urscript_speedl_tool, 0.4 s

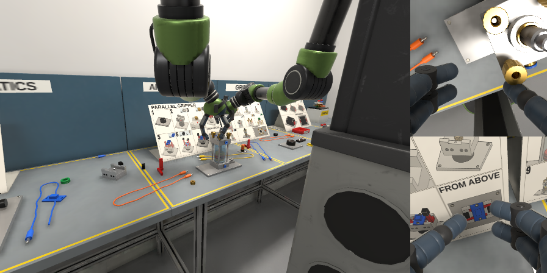R 97 215 1010, -26 75 61, 92 0 40, 23, tips 0 -20 146, 12 19 147, -12 20 147. L 41 215 731, 0 100 0, 100 0 9, 44, tips 0 33 146, 12 -28 147, -12 -28 147. Base. Camera 388, 1 29 96, 100 -3 0

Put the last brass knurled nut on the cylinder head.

speedl(in_tool([0.001, -0.002, 0.002, 0.00, 0.00, 0.00]), a=5) # right
rq_move(209) # right
set_thumb([0.000, 0.000, 0.000]) # right
set_index([0.000, 0.000, 0.000]) # right
set_middle([0.000, 0.000, 0.000]) # right
speedl(in_tool([0.007, 0.062, 0.002, 0.00, 0.00, 0.00]), a=5) # left
rq_move(187) # left
set_thumb([0.000, -0.005, 0.000]) # left
set_index([0.000, 0.000, 0.000]) # left
set_middle([0.000, 0.000, 0.000]) # left
set_base([0.000, 0.001, 0.002])
